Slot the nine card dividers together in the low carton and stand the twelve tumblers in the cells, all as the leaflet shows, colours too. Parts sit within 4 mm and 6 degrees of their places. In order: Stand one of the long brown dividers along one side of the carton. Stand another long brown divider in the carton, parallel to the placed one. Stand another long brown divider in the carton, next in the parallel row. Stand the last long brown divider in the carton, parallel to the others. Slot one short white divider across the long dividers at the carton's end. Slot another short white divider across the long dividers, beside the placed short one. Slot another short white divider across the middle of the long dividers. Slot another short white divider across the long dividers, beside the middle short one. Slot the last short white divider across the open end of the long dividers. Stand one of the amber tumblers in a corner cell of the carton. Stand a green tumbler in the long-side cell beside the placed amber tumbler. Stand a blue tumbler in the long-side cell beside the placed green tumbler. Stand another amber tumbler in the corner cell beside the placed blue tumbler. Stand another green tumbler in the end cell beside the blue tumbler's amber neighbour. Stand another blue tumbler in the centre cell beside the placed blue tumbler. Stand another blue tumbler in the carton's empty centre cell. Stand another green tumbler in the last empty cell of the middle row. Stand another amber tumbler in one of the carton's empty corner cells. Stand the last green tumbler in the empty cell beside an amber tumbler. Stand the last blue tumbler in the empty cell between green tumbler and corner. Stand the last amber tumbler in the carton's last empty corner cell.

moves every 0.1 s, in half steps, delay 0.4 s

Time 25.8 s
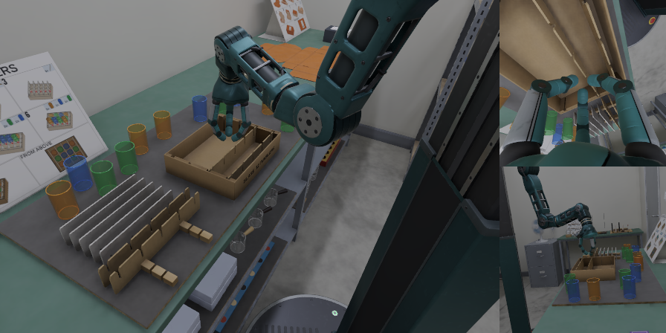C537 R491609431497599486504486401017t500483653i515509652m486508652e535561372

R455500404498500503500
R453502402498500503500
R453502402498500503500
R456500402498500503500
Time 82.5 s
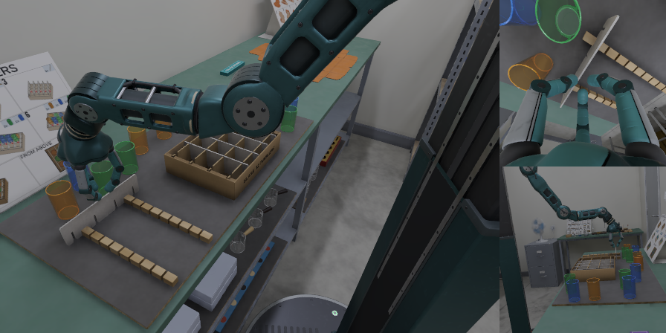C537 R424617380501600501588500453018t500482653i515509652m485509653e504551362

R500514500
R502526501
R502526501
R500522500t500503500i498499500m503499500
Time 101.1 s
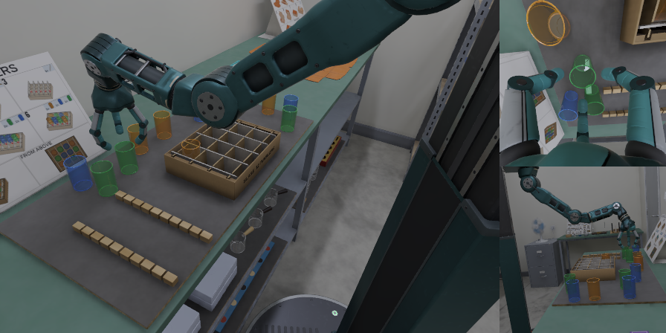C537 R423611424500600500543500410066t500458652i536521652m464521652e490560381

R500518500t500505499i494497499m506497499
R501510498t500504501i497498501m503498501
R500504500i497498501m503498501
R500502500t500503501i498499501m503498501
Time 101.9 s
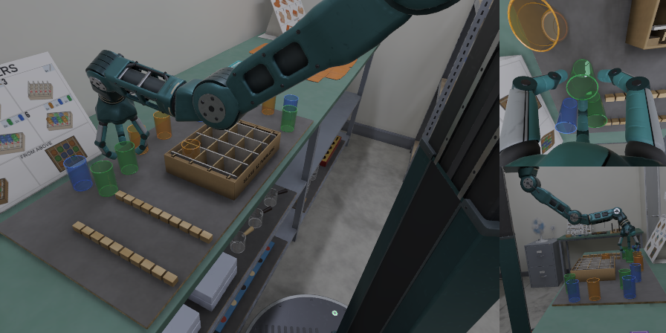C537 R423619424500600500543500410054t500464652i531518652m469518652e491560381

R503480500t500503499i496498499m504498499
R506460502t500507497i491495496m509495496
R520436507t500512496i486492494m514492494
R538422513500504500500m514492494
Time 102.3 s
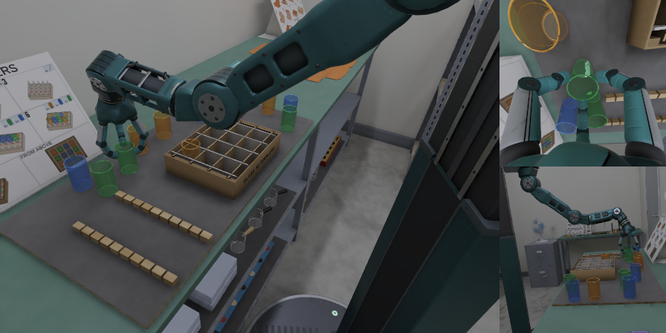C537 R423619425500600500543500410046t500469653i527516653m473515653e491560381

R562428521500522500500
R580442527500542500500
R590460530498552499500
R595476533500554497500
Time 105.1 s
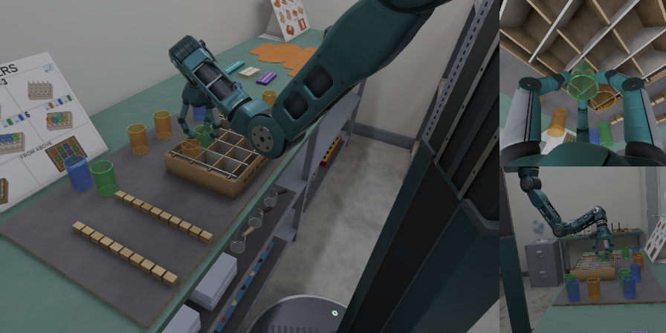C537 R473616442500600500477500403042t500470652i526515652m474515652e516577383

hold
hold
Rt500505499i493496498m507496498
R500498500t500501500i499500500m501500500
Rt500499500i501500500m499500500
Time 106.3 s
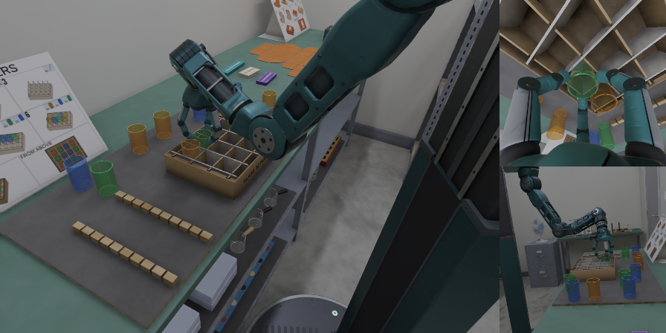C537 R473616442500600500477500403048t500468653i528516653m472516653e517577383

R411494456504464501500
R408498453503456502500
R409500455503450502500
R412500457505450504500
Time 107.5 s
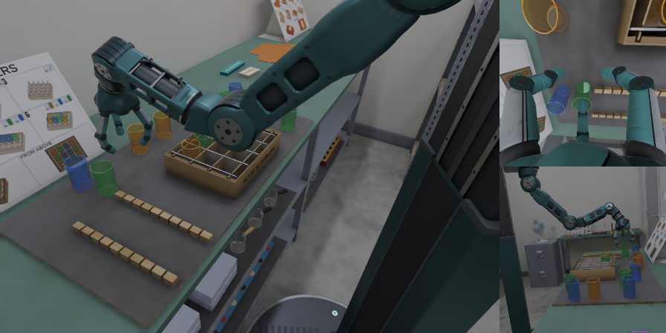C537 R424609418496600506557507418067t500458653i536521653m463521653e498568377

R446510475500480503500
R468512486502486501500
R486508495
R497504498500498503500
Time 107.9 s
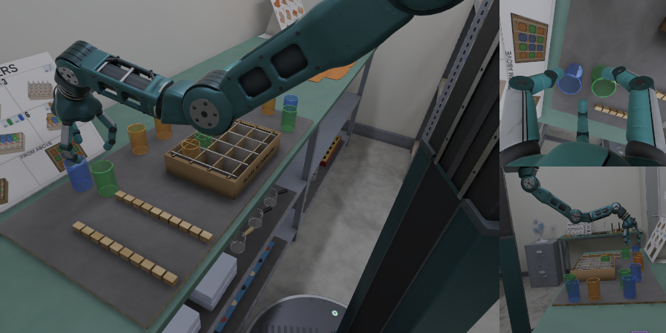C537 R405609409493600506578509438067t500458653i536521653m463521653e488559375

hold
hold
hold
R500516503t500504500i497498500m503498500
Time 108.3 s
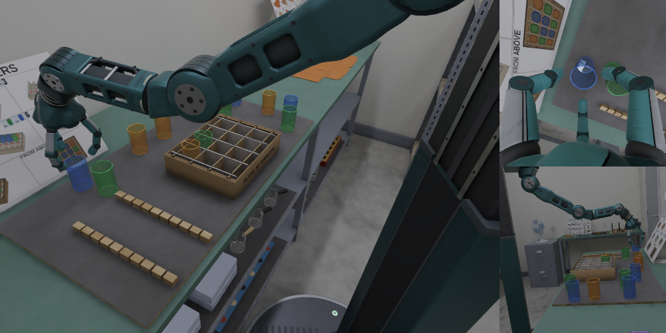C537 R399611406492599506583510445067t500458653i536521653m463521653e482553374

R500532503t500504499i496497499m505497499
R502534501t500503500i498499500m502499500
R500528500t500504499i496498499m504498499
R500520500t500507498i492495498m508495498
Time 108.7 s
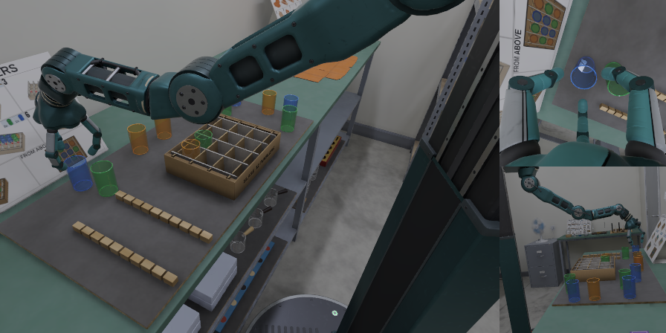C537 R399612406491599506583511445067t500458653i536521653m463521653e483554374

R500510500t500504500i496498500m504498500
R500504500t500503501i497498501m503498501
Rt500502501i498499501m502499501
Rt500504500i497498500m504498500
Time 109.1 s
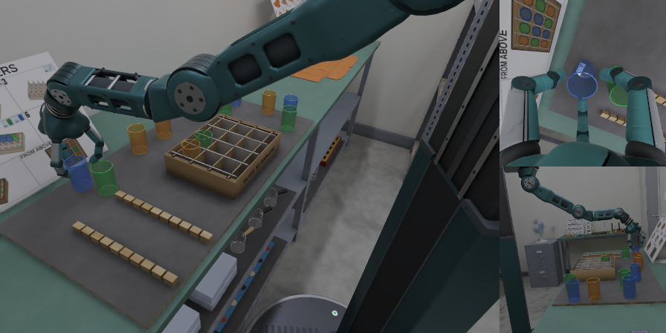C537 R399618406491599506583511445058t500463652i532519652m467519652e482553375

R500500500t500502500i496498500m504497500
R500498500i499499500m502499500
R500480500t500505499i493496498m506496498
R500458500t500510496i488493495m512493495
R500430500t500512496i486492494m514492494
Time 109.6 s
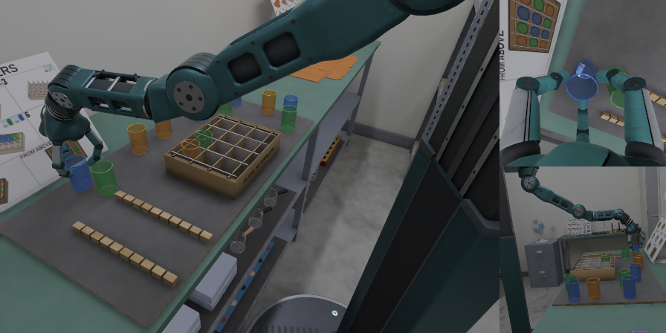C537 R399619406491599506583511445047t500468653i528516652m473516653e482552375

R505410504500502500500
R524408515498508499500t500510497
R548420529498516499500
R573444542501526498500
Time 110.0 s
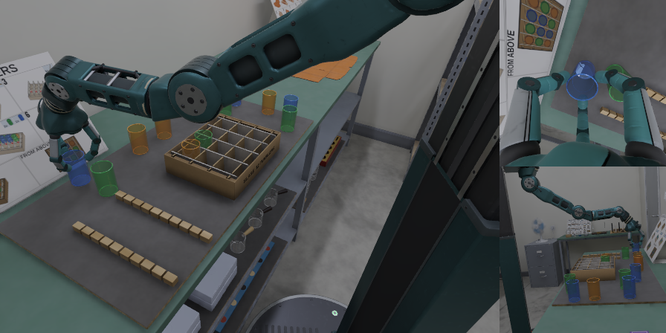C537 R399613406491599506583511445044t500469652i526515652m474515652e482553375

R588466553501536498500
R596484559498540499500
R597492560498542499500
R598498559500546497500
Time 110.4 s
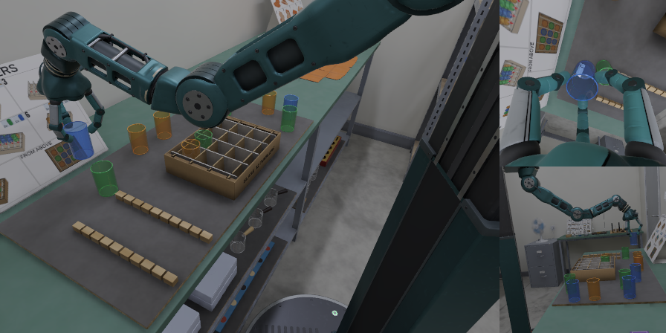C537 R404597409491599506579511440044t500469652i526515652m474515652e485556376

R598500559500550497500
R597502560500552497500
R597502560500554497500
R597502560501550498500
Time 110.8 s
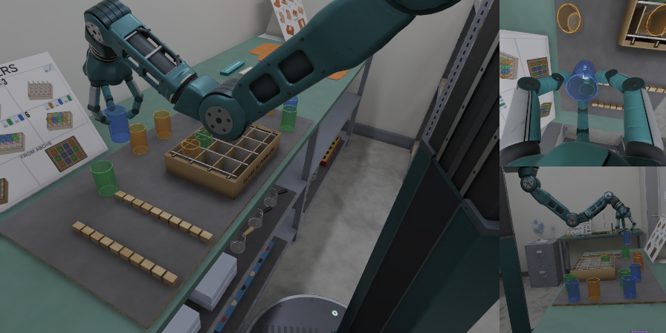C537 R427591423493599509556511418044t500469652i526515652m474515652e494564379

R598502559501544498500
R598502559501540498500
R596506559500536497500
R589510554500534497500
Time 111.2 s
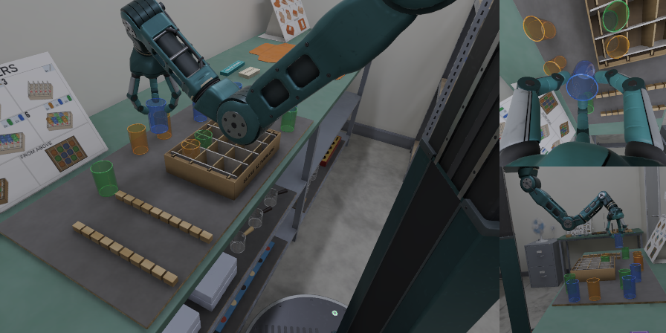C537 R448592435497599510522510403044t500469652i526515652m474515652e501569383

R580514547501534498500
R555520534501526498500
R531520518501516498500
R512514507
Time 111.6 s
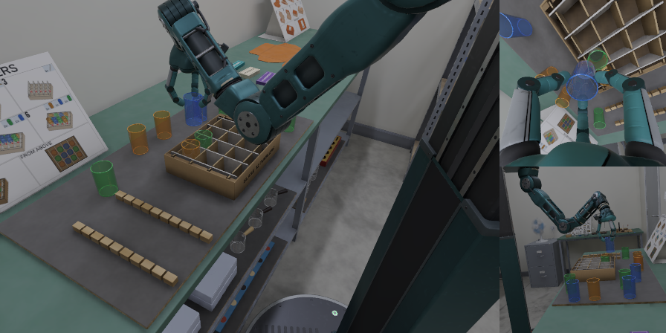C537 R469592448500599510493510401044t500469652i526515652m474515652e509571387

hold
hold
hold
hold
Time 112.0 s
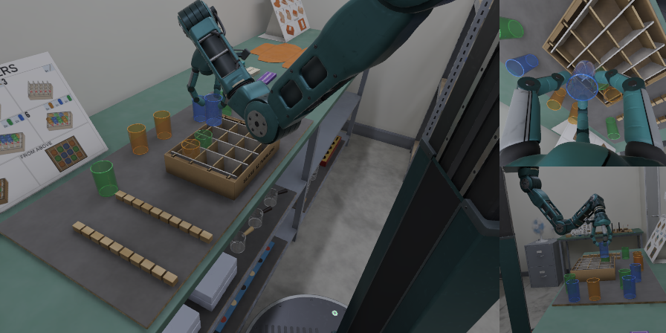C537 R479596454502599510477511403044t500469652i526515652m474515652e514573390

R500516500
R503532500499500502500
R503542500
R500544500
R500550500
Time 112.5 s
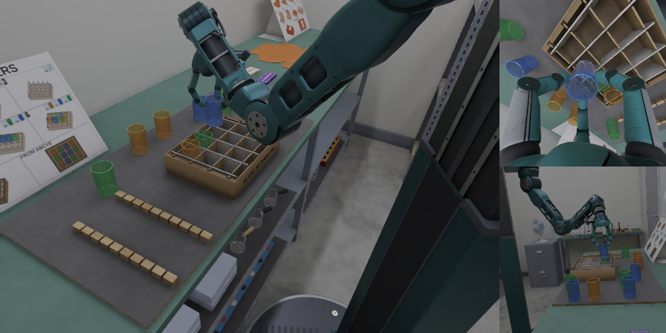C537 R479597454503599511477511403044t500469652i526515652m474515652e514573390

R500554500500500500500
R500548500
R501540498
R500528500
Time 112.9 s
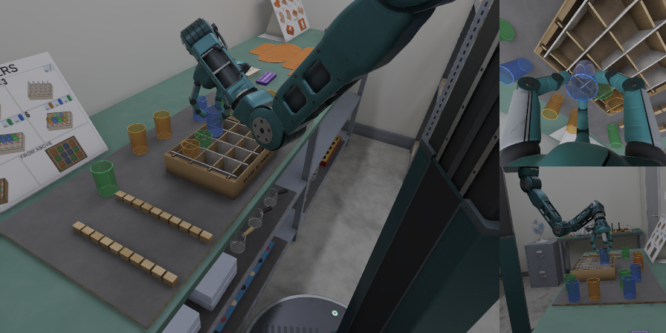C537 R479606454502599510477510403044t500469652i526515652m474515652e517575388

R500520500
R500510500
hold
hold
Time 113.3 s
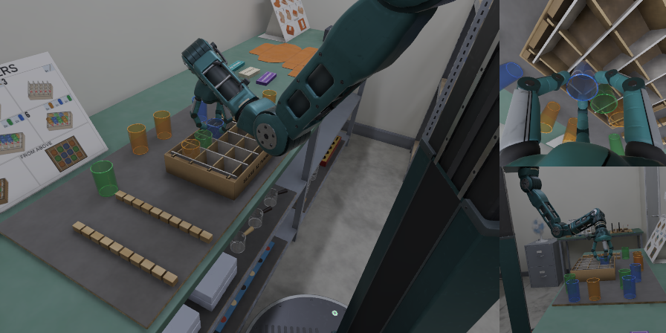C537 R480616454502600510477510403044t500469652i526515652m474515652e519577386

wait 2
Rt500505499i493496498m507496498
R500498500t500499500i499500500m501500500
Ri501500500m499500500
R500494500t500499500i501501500m499501500
R500480500t500498500i502501500m498501500
R500466497t500501500i499500500m501500500
R497456490500498500500t500495500i504502500m495503500
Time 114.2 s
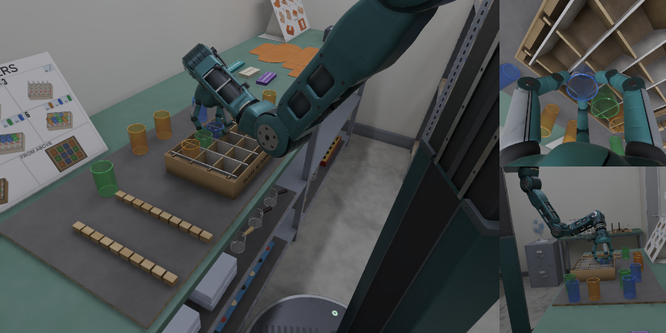C537 R480618454502599510477510403045t500468652i527515652m474515652e519577385

R491454478498494499500t500492500i508504500m492505500
R482464451498488499500
R472478424498480499500t500495500
R466492405498474499500
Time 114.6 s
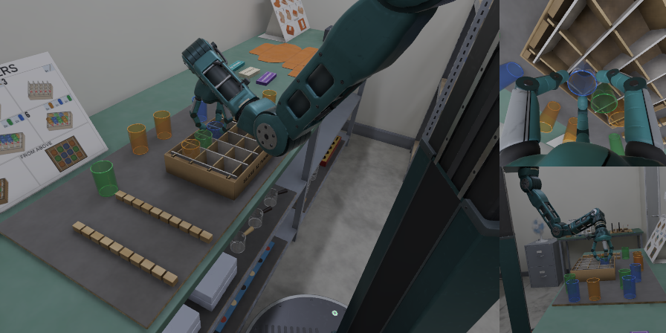C537 R480614454502599510477510403049t500466652i528516652m472516653e519577386

R463498400500468500500i501501500
R464500398498464499500
R464500401497460500500
R464502401497458500500
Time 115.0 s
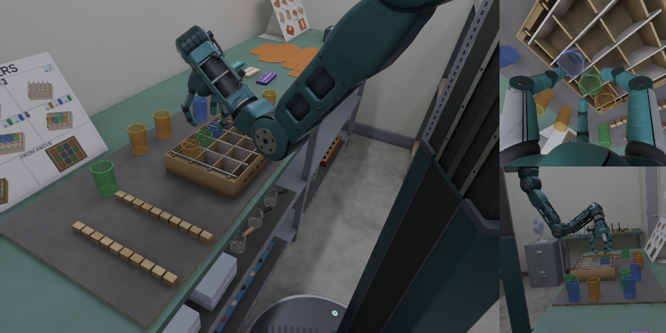C537 R476607444502600510486510402065t500459653i535520653m464521653e518578382

R463502400497456500500
R463500400496456499500
R463500400496458499500
R463500400497460500500
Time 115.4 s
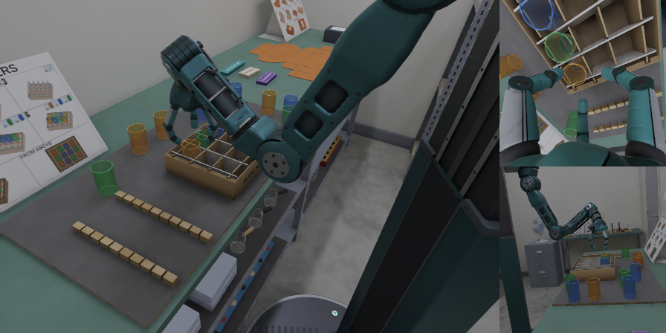C537 R468606422499600510512510401067t500458653i536521653m464521653e521582371

R464500401497464500500
R464500401497468500500
R463500402497474500500
R465500409497482500500
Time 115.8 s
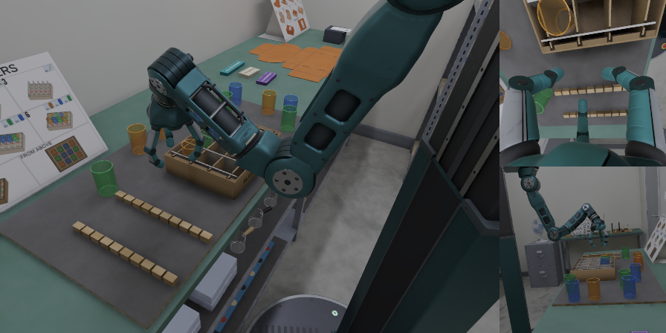C537 R460606400497600508543508410067t500458653i536521653m464521653e523584363

R470500420497488500500
R479500442
R488498463500498500500
R493498482
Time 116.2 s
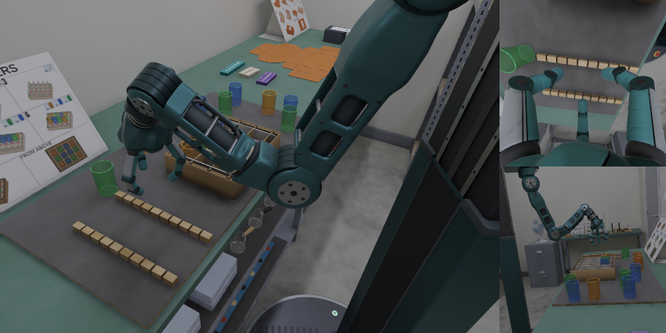C537 R452606379496600506563507423067t500458653i536521653m464521653e522584357

hold
hold
hold
R500500500
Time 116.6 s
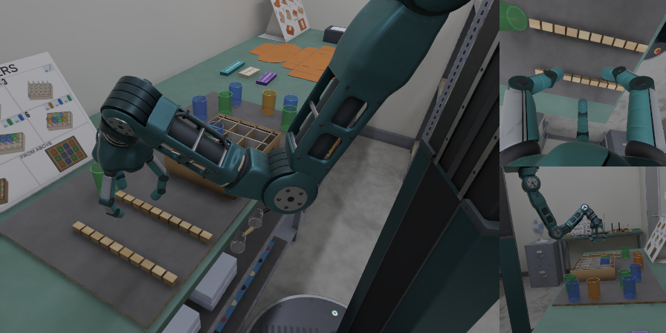C537 R447606365495600505568507427067t500458653i536521653m464521653e519583353

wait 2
B500500502
B500500508
B499500517
B498500527
R501500498 B497500536
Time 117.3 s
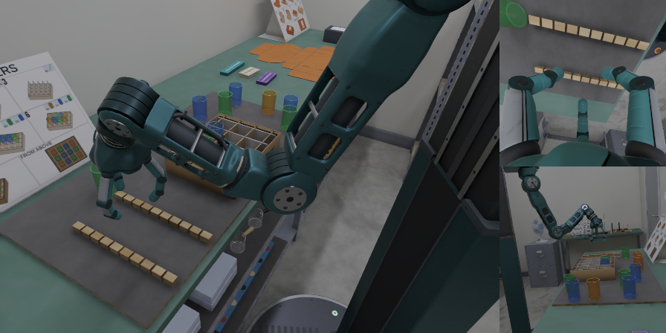C537 R447606365495600505568507427067t500458653i536521653m464521653e518583353

B497500544
R501500498 B497500551
B497500558
R498500499 B496500564
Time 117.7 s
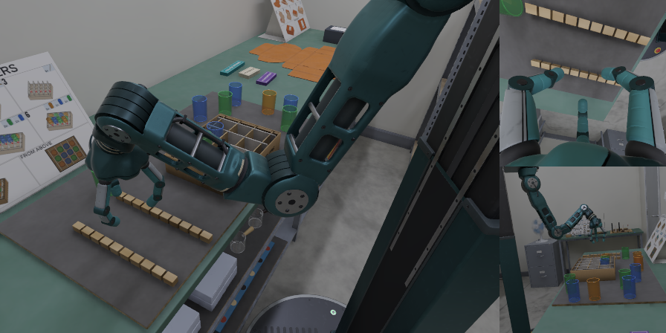C537 R447606359495600505571507430067t500458653i536521653m464521653e519583351

B496500569
R501500498 B495500574
B495500578
B495500581
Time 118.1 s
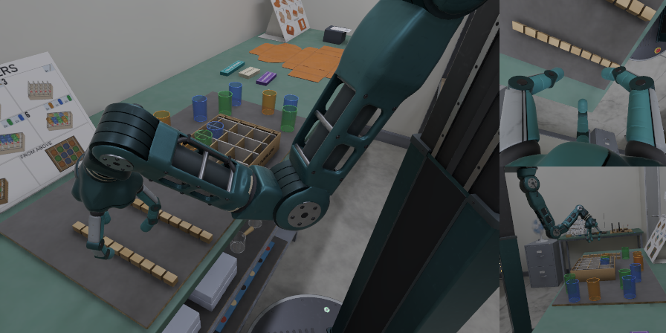C537 R449606341494600504580507441067t500458653i536521653m464521653e521583343

B495500582
B494500583
B494500583
B495500582
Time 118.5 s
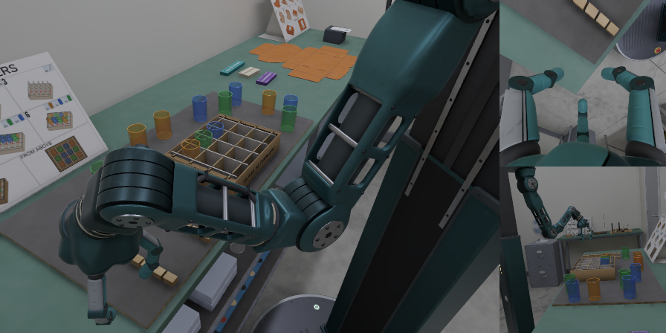C537 R456606315494600503591507460067t500458653i536521653m464521653e527583333

B495500580
B495500576
B495500572
B496500567
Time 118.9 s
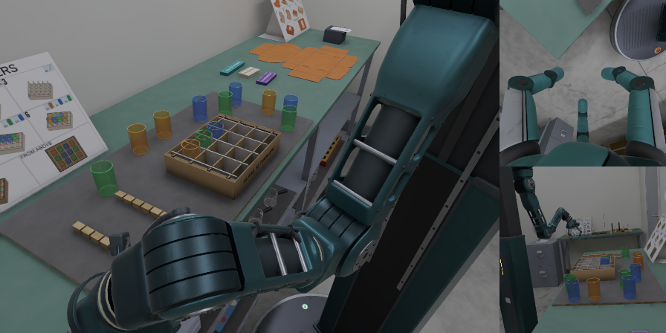C537 R472606289493600501598507484067t500458653i536521653m464521653e536583324

B496500560
B497500553
B497500545
B497500538
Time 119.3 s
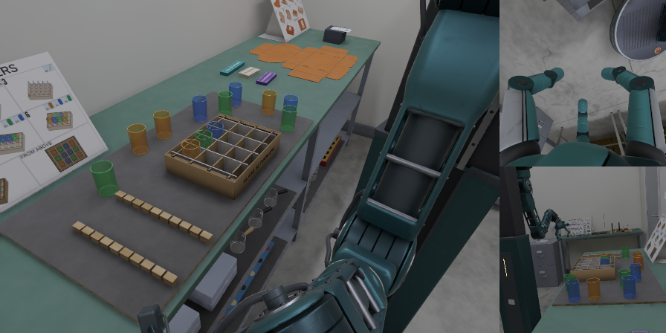C537 R491606269493600500600507506067t500458653i536521653m464521653e545583317

B498500529
R499498502 B499500520
B499500511
R497500500 B496500503
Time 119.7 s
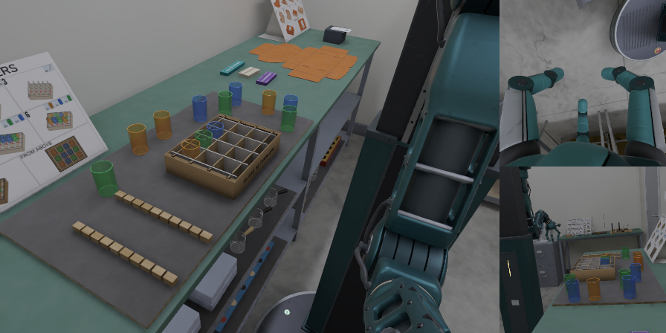C537 R508606257493600499597507523067t500458653i536521653m464521653e553583314

B485500500
B469500499
B456500501
B450500501
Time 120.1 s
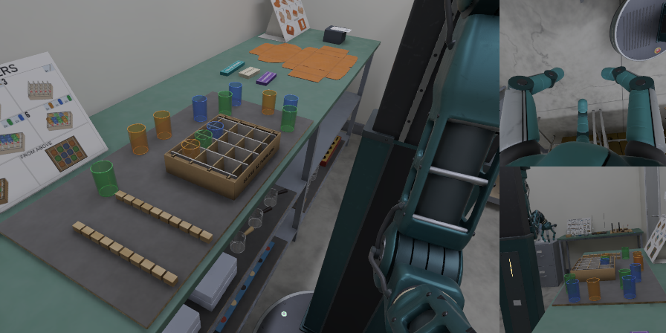C537 R515606254493600498595507529067t500458653i536521653m464521653e557583313

B453500501
B463500501
B478500501
B493500499
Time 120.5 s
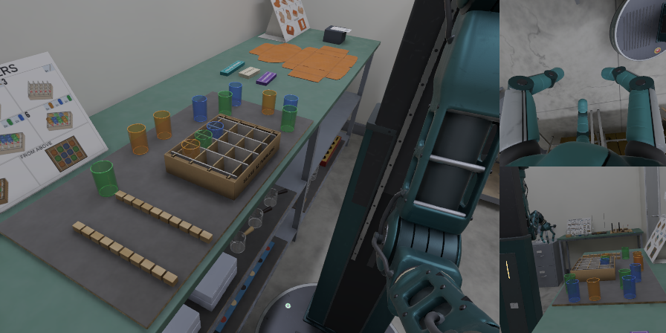C537 R519607263494600499596506529067t500458653i536521653m464521653e562583323

B501500493
B502500485
B501500477
R501498506 B501500471
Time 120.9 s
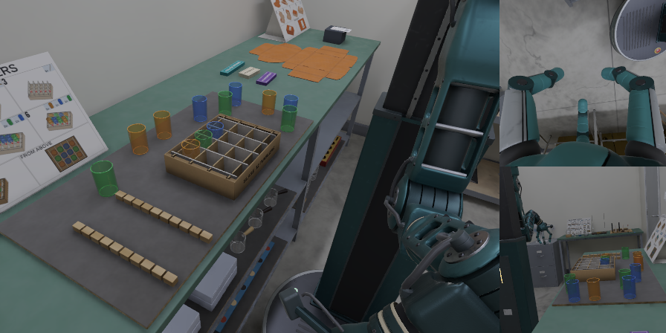C537 R528606279493600497595507529067t500458653i536521653m464521653e570583338

R499498504 B501500465
B501500459
B501500453
R498500499 B502500448
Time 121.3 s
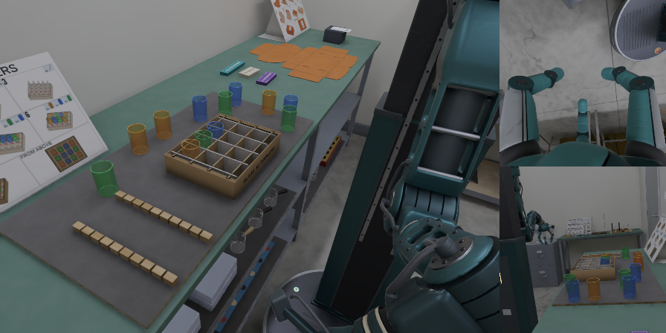C537 R524607279493600498596507526067t500458653i536521653m464521653e568583338

B502500442
B502500437
R499500502 B502500433
B503500429
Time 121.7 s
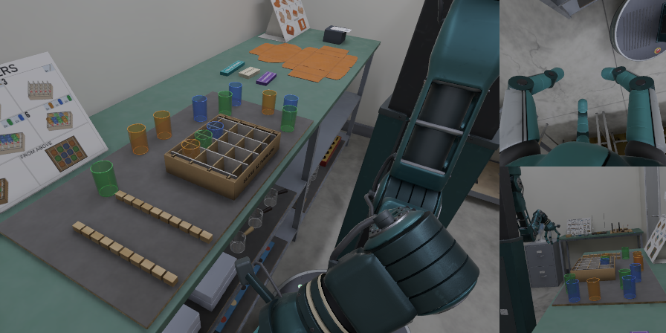C537 R512606288493600499599507514067t500458653i536521653m464521653e562583341

B503500425
B502500422
B502500419
B503500417
